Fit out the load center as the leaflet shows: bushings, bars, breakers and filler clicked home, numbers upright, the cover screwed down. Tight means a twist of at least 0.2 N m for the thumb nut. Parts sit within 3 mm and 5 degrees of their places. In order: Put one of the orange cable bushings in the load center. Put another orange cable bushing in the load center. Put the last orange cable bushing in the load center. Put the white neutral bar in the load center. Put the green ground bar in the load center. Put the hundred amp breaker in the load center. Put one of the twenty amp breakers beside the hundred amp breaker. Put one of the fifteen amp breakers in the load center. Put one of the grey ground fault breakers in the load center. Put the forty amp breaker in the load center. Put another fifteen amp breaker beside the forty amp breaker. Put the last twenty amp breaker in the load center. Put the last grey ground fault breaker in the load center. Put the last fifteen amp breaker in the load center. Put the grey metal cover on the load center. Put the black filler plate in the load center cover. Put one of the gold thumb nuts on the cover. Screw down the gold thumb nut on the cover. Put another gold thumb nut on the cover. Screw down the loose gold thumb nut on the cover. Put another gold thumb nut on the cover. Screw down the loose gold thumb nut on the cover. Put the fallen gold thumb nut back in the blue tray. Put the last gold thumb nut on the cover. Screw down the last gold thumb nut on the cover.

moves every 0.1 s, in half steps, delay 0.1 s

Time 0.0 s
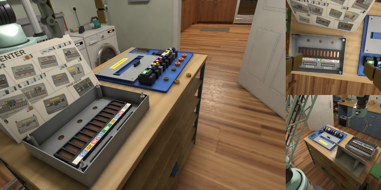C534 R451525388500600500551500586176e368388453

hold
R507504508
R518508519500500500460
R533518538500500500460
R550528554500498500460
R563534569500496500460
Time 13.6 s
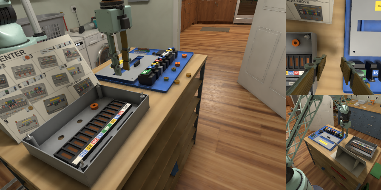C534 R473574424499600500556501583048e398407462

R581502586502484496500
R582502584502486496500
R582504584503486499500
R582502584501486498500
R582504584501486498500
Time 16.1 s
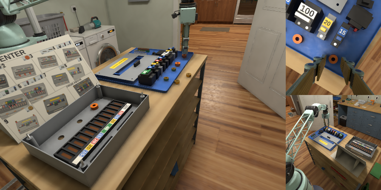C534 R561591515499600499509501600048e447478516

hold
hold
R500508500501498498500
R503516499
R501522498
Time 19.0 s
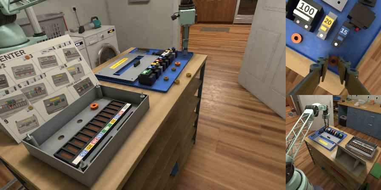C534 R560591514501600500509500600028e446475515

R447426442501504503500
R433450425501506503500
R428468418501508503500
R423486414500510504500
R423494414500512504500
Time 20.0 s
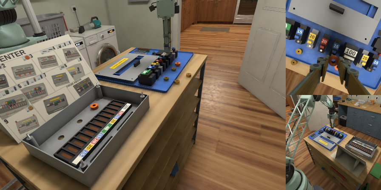C534 R527574477502600501524499597028e425429493

R423500414498512504500
R422500415500512504500
R423500414500512504500
R423500414498512504500
R423500414498512504500
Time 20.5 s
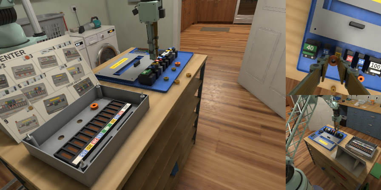C534 R507574455502600501534499594028e414419480

R422500415498512504500
R425498414499514502500
R423500414499514502500
R423500414498512504500
R422500415498512504500
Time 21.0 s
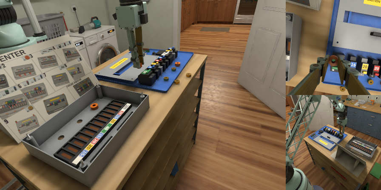C534 R487574433502600501545498589028e404411467

R424498416498512504500
R423500414499512502500
R423500414499512502500
R423500414499512502500
R423498414496512503500
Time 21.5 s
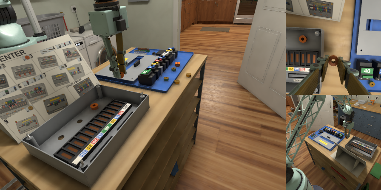C534 R467574412501600501554498584028e393407454

R422500415498512504500
R422502415498512504500
R425504414499512502500
R425506414497510501500
R426518417497508501500
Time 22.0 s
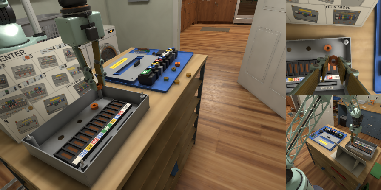C534 R447574390501600501563498578028e382405441

R430530423496506503500
R445548439
R459556456
R477558474497502501500
R490552489
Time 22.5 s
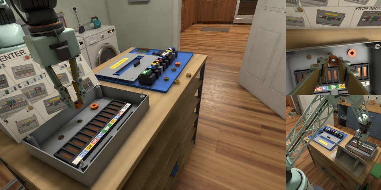C534 R431583372501600501566499575028e375410427

R497540496
R500526500
R500512500
R502504501
hold
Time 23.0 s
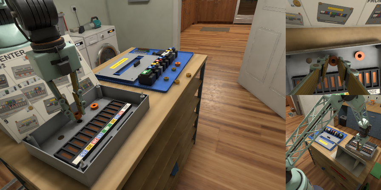C534 R430592371500600500567500574028e378415424

hold
R500504500
R500510500
R500518500499500502500
R500522500
R500520500
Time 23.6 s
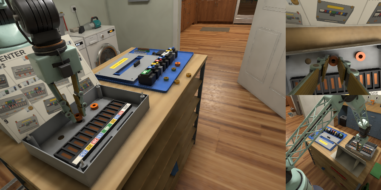C534 R430594371500600500567500574028e379417423

R499514502
R499506502
hold
R500500500
hold
R500502500
R500508500
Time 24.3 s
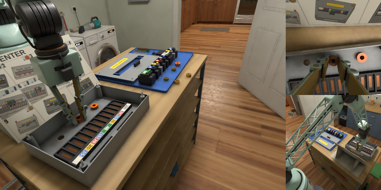C534 R430597371500600500567500574028e380418422

R500514500
R500518500
R500524500
hold
R500524500
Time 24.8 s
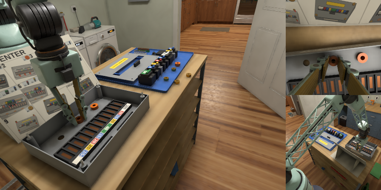C534 R430598371500600500567500574029e380419422

hold
hold
R500512500
R500500500500500500511
R500498500
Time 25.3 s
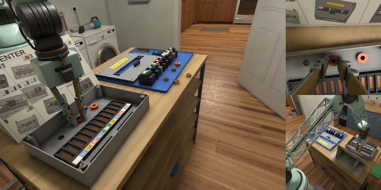C534 R430598371500600500567500574028e380419422

hold
hold
hold
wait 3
R500482500
R500462500
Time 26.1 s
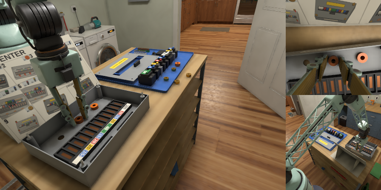C534 R430598371500600500567500574040e380419422

R500428500
R505410504500500500508
R524410524
R548428549502498501500
R570458568501494503500
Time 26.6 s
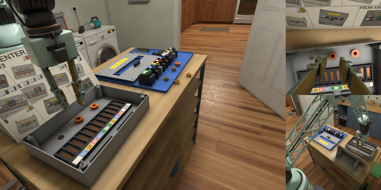C534 R431580372501600499567500574040e375408429

R580478579501492503500
R584496585502488501500
R586502586502486501500
R585502584503486499500
R585502584501484498500
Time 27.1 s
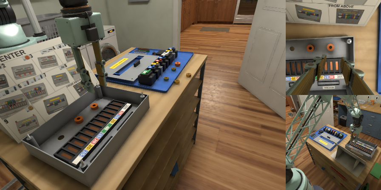C534 R451574392499600499561501580048e385406443

R585504584501484498500
R584502585502484496500
R584504585504484497500
R582504584504482497500
R585504584501482498500
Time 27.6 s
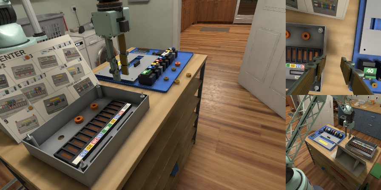C534 R473575413499600499549501587048e397410456

R585502584501484498500
R585502584501484498500
R585504584504484497500
R585504584502484496500
R583502583502484496500
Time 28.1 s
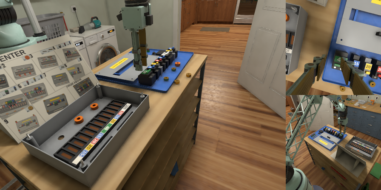C534 R495575435499600499535501594048e409417469

R584504585502484496500
R583504583502484496500
R583504583501484498500
R585504584502484496500
R585506584502484496500
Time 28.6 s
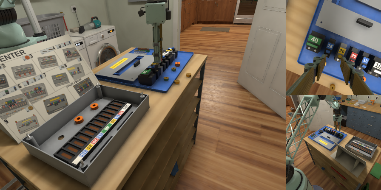C534 R516576456499600499522501598048e421427482

R583506583502486496500
R583510583502488496500
R580520579502492496500
R568534567
R552548550502498496500
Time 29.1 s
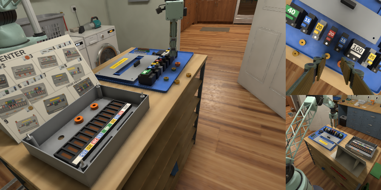C534 R537578477499600500510501599048e433444494

R529556527
R511554510
R501542498
R500528496
R499512497
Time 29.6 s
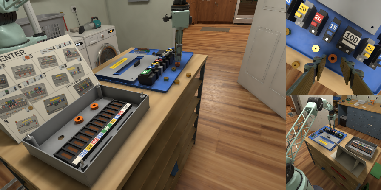C534 R545590484499600500509500600048e439456497

hold
hold
hold
R500510500
R499518497
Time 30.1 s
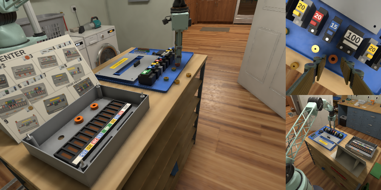C534 R544592484500600500509500600048e439456497

R499526497
R500524500498500499500
R500520500
R500514500
hold
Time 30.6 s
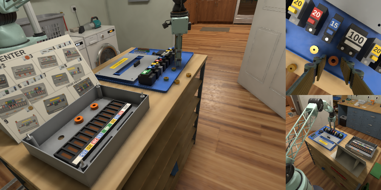C534 R544597484500600500509500600048e440459497

hold
R499500502500500500460
R500500500500500500460
R500500500500500500460
R500500500500500500460
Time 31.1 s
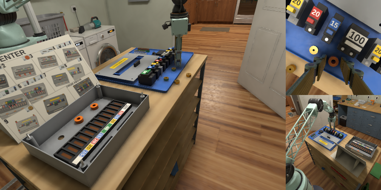C534 R544598483500600500509500600041e440459497

R500500500500500500465
hold
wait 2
R500482500
R500462500
R498428499
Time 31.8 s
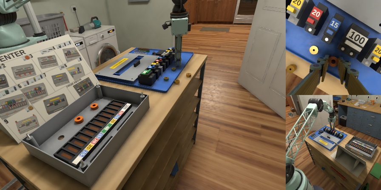C534 R544597483500600499509500600028e439459497

R493412492
R470410469
R447428444501502503500
R429456425503506504500
R424474416501508503500
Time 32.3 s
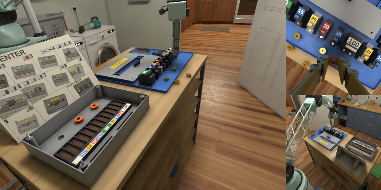C534 R539578478501600499510501600028e432442495

R420490412500510504500
R420496412500512504500
R420498412500514504500
R419500414498514504500
R419498414499514502500
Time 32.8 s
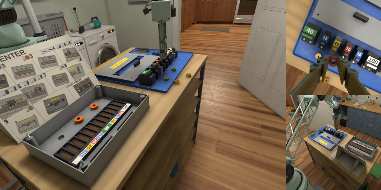C534 R519574456501600500519500598028e421427481

R419500414499516502500
R420498412498516504500
R421500415498514504500
R421498415498514504500
R419500414498514504500
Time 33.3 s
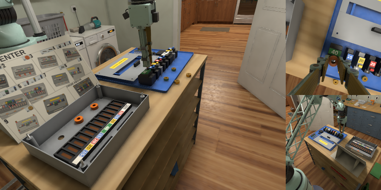C534 R498574434501600500532499595028e409417468

R421500413498514504500
R421500415499514502500
R421500415499514502500
R419498414499514502500
R421498413498514504500
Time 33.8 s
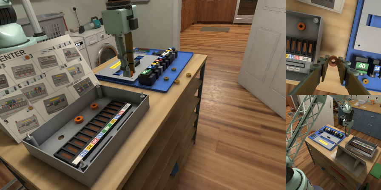C534 R477574412501600500544499590028e398412455

R421500415498514504500
R421500415498514504500
R419500414499516502500
R419500414497516501500
R420500412497514501500
